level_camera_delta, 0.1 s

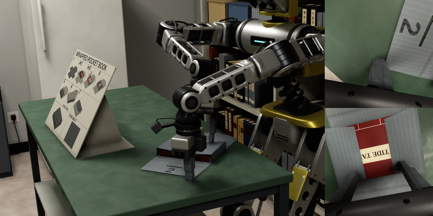R 78 534 1520, -12 96 -23, -90 -1 44, 84. L 42 560 1286, -1 100 -1, 45 1 89, 0. Base. Camera 572, -1 28 96, 100 5 0

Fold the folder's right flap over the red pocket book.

R500503500500500500501 L500498505500501500500 B500500500
